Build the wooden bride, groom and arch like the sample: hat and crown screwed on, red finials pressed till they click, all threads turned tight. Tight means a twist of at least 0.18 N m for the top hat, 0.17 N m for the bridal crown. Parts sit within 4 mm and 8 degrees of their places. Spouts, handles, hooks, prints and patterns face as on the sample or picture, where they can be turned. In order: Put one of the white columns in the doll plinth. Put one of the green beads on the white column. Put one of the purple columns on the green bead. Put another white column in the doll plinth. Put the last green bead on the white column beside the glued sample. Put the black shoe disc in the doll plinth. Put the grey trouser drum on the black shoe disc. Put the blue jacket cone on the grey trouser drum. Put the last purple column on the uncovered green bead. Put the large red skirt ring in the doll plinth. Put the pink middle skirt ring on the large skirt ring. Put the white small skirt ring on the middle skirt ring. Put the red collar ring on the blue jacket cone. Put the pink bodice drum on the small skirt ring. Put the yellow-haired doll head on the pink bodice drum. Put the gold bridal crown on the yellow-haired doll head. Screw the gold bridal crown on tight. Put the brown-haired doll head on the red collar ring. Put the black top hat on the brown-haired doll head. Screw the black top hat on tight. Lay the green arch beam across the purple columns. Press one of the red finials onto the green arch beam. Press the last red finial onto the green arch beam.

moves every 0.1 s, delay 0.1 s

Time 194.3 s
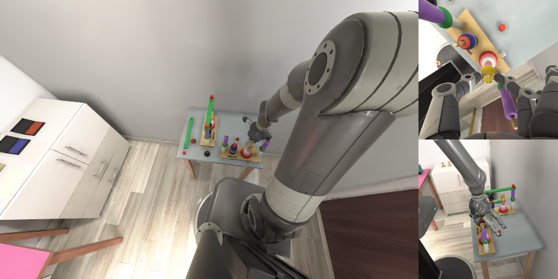C561 R563678339500600500574500567027t500473675i530619661m500523677r470619662e548527286

R501500500500448500500
R501500500500447500500t500501500i500502499r500502499
R500500500500446500500t500500501i500503498m500501500r500502498
R500500500500446500500t500503501i500504497m500498501r500504497
R500499500500447500500t500503499i500501499m500496499r500502498
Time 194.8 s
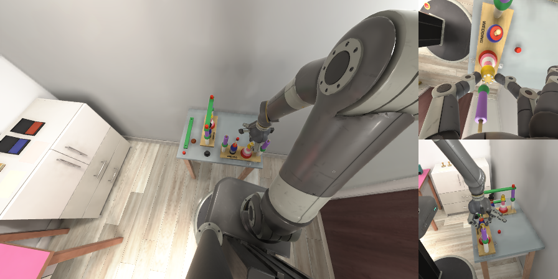C561 R563678340500600500488500599028t500473675i530623659m500524677r470622660e553527285

R500499500500455500500t500513496i500498501m500481494r500497503
R500500500500493500500t500504499i500501499m500496499r500501499
R500501500500534500500t500510497i500497502m500486496r500496503
R500500500500551500500t500516494i500492506m500476490r500495504
R500500500500554501500t500518493i500492506m500475489r500492506
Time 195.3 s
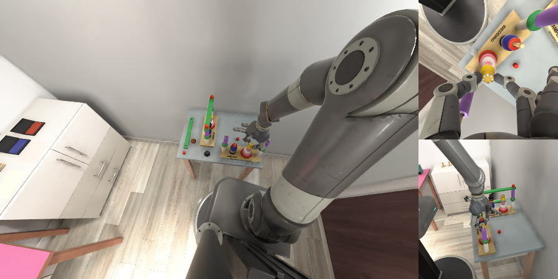C561 R563678340500600500456500590022t500476675i530623658m500521677r470621660e555527285

R500500500500554501500t500517494i500492506m500477490r500494504
R500500500500553500500t500512496m500483494r500498502
R500500500500553500500t500504499i500501500m500494498r500504497
R500500500500546500500t500499500i500504497m500501500r500508494
R500500500500507500500t500498500m500502500
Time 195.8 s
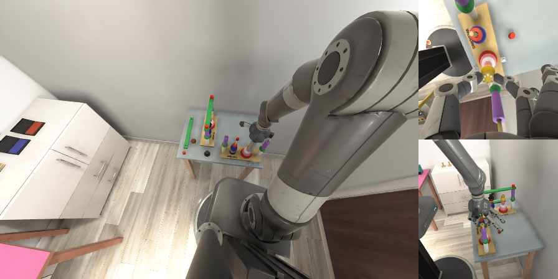C561 R563678339500600500555500584021t500476675i530614666m500521677r470608670e550527286

R500500501500466500500t500497500m500503500
R500500500500449500500t500497500
R500500500500447500500t500499500m500501500
R500500500500447500500i500501499r500506496
R500500500500446500500t500504500i500507494m500498501r500514488
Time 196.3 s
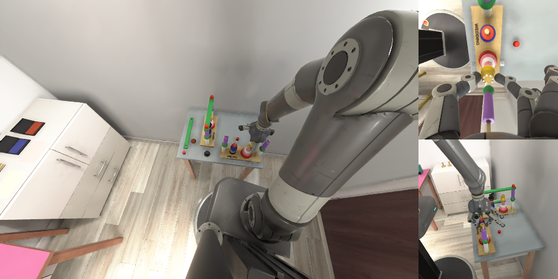C561 R563678340500600500509500600028t500473676i530617663m500524677r470611668e553527285

R501500500500446500500m500497501r500513489
R501500500500450500500
R500500500500470500500t500499500m500499500
R500500500500491500500t500510497i500498502m500483494r500498502
Rt500521491i500495504m500467484r500493506
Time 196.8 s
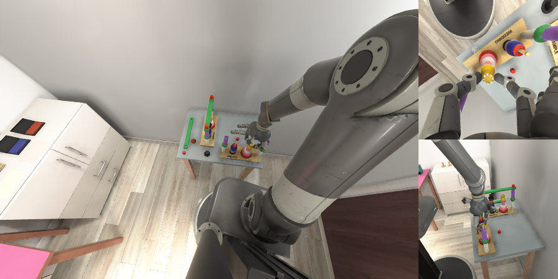C561 R563678340500600500428500569024t500475676i530624657m500523678r470624657e557527284

Rt500530486i500492506m500456475
Ri500492506r500492506
R500499500500507500500t500529487i500492506m500457476r500492506
R500499500500514500500i500492505r500492506
R500499500500521500500i500492505r500492505
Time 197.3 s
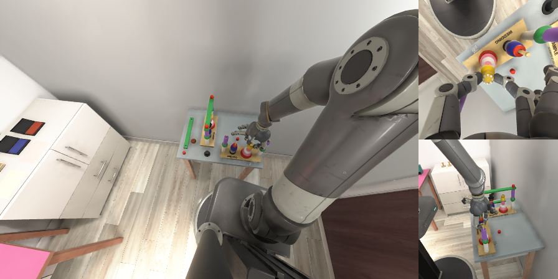C561 R563678340500600500431500572019t500477675i530615664m500520677r470615665e557527285

R500499500500526500500i500492505r500492505
R500499500500528500500i500494504r500492505
R500499500500529500500i500494504r500492505
R500499500500529500500i500494504r500492504
R500499500500528500500i500493504r500495502
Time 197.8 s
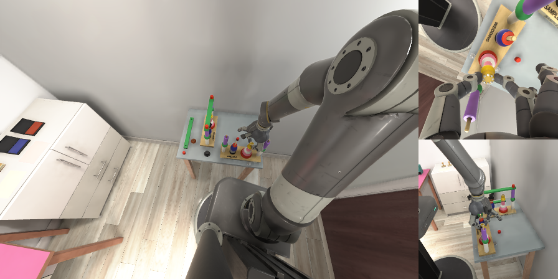C561 R563678340500600500473500596019t500477675i530605671m500520677r470603673e555527285

R500498500500528500500i500493504r500497501
R500498500500528500500i500494503r500496501e490500501
R500499500500528500500
R499499500500528500500
R500498501499529500500
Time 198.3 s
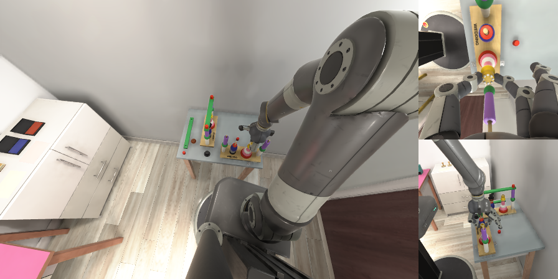C561 R563679339500600500527500596019t500477675i530596676m500520677r470595676e551527286

R500498501499527500500
R499499501500516500500
hold
R500500500500498500500
hold
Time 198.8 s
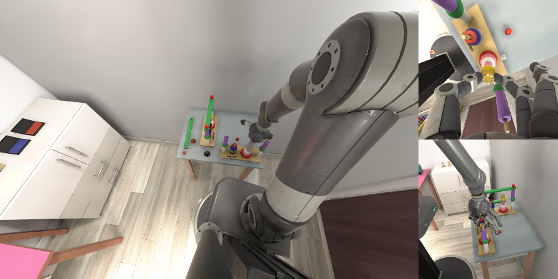C561 R563679339500600500559500580019t500477675i530595676m500520677r470594676e549527286

hold
hold
hold
R500499500500505500500
R499498501500510500500
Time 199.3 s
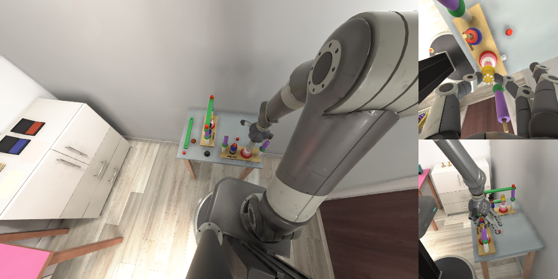C561 R563679339500600500558500582019t500477675i530595676m500520677r470594676e549527286

R499498501500512500500
R499498501500512500500
R499498501500511500500
R499498501500511500500
R499498501500508500500
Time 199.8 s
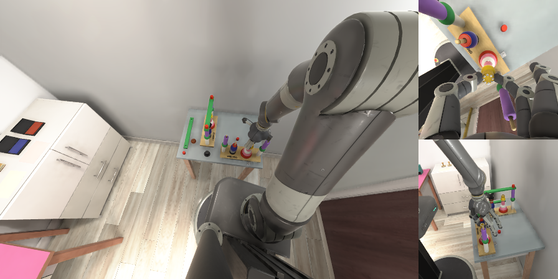C561 R563679339500600500573500569019t500477675i530595676m500520677r470594676e548527286

hold
hold
R500500500500500500500
hold
hold
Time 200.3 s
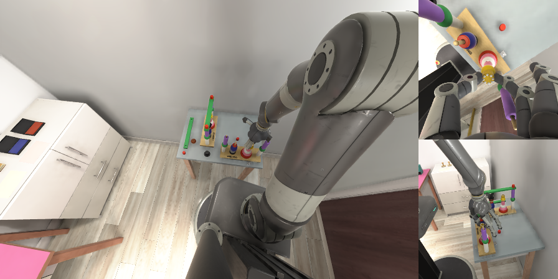C561 R563679339500600500574500567019t500477675i530595676m500520677r470594676e548527286

hold
Rt500525489m500462480
Rt500511496m500483494
Rt500499500m500500501
Rt500498500m500502500
Rt500497500m500502500
Rt500497500m500503499
Rt500497500i500502499m500503500r500502499
Rm500503500
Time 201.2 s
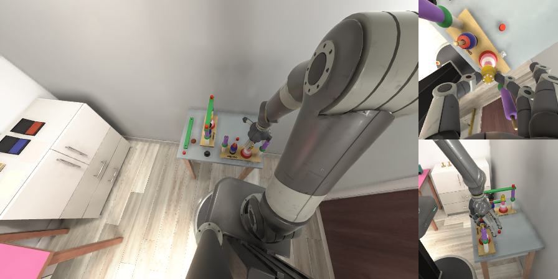C561 R563679339500600500575500566027t500473675i530595676m500524678r470594676e548527286

Rt500499500i500513493r500513494
Rt500499500i500519489r500516491
Ri500520488m500501500r500520488
Ri500517488r500518488
Ri500511492r500514490
R500499500t500497500i500507494m500503500
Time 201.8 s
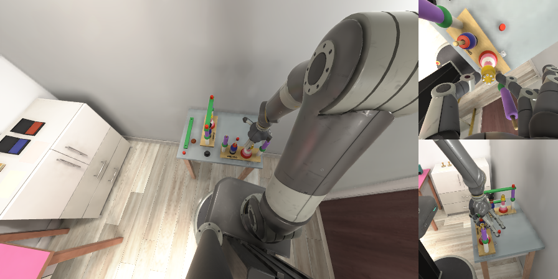C561 R563679339500600500575500566032t500471675i530617663m500527678r470616664e548527286

R500493500500501500500t500492500m500507500r500503497
R499485501m500507500r500504497
R492475503500498500500i500503497
R482467505500493500500
R469469508499488500500r500501499
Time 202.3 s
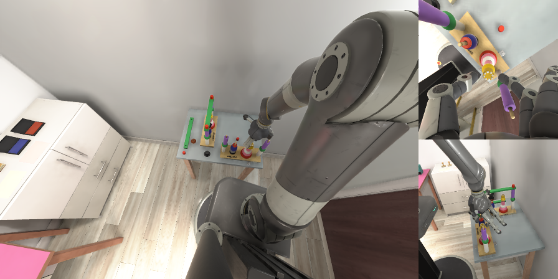C561 R561672340500600500575500566045t500465675i530622660m500533678r470623658e547525280

R458477511499484500500i500504496
R453481513499482500500
R453481513500482500500
R454485512500482501500
R454490512500482501500
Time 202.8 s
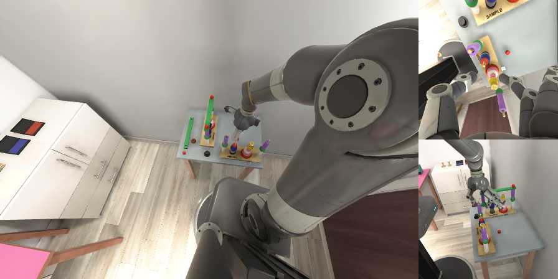C561 R539658346501600500552500585047t500464675i530622659m500534678r470625657e544523272

R453494512500482500500
R453496512500483500500
R454498512500483501500
R454499513500482501500
R454500513500482501500
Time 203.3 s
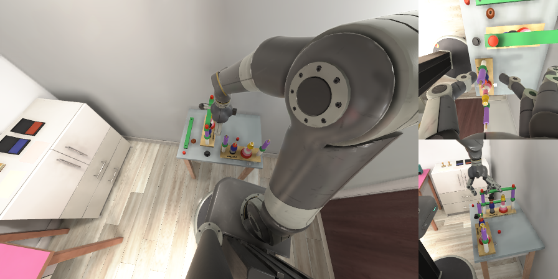C561 R513655352501600500520500598047t500464675i530622659m500534678r470625657e538525278

R453502512500482501500
R454510512500483500500
R456519511500484500500
R465531509500487501500
R476541507501490501500
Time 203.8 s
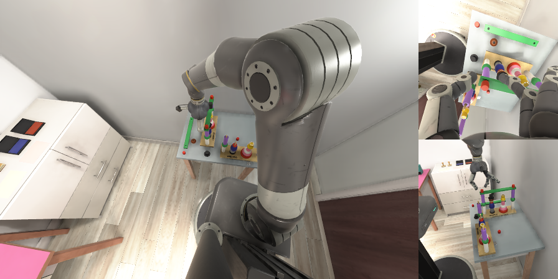C561 R488659359501600499486501599047t500464675i530622659m500534678r470625657e527532290

R485548505501493501500
R489550503501496501500
R491551502501497501500e480524523
R491550502501497501500
R492544502501497501500
